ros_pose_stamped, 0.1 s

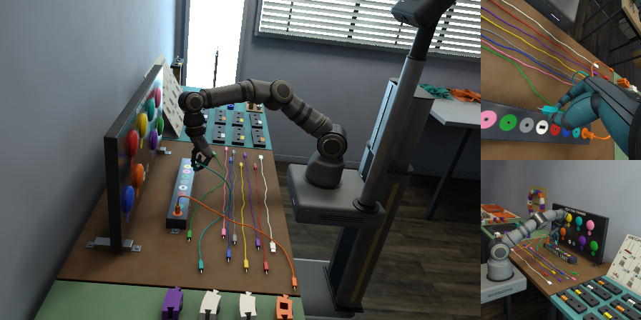R 528 140 115, 33 -8 -94, -83 45 -33, 2, tips 13 28 104, 13 48 105, 5 38 54. Base. Camera 473 1201 734, -7 -88 -48, -99 2 12
pose: {position: {x: 0.5282, y: 0.1401, z: 0.1149}, orientation: {x: -0.511, y: 0.842, z: -0.121, w: 0.122}}
gripper: {position: 0.0023}
thumb: {thumb_x: 0.0132, thumb_y: 0.0280, thumb_z: 0.1039}
index: {index_x: 0.0133, index_y: 0.0481, index_z: 0.1052}
middle: {middle_x: 0.0054, middle_y: 0.0377, middle_z: 0.0542}
base: {forward: 0.0000, left: 0.0000, turn_left: 0.000}

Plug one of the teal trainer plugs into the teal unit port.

pose: {position: {x: 0.5351, y: 0.1847, z: 0.1207}, orientation: {x: -0.441, y: 0.874, z: -0.066, w: 0.190}}
gripper: {position: 0.0001}
thumb: {thumb_x: 0.0147, thumb_y: 0.0385, thumb_z: 0.1014}
index: {index_x: 0.0153, index_y: 0.0376, index_z: 0.1013}
middle: {middle_x: 0.0054, middle_y: 0.0378, middle_z: 0.0540}
base: {forward: 0.0001, left: 0.0000, turn_left: 0.000}
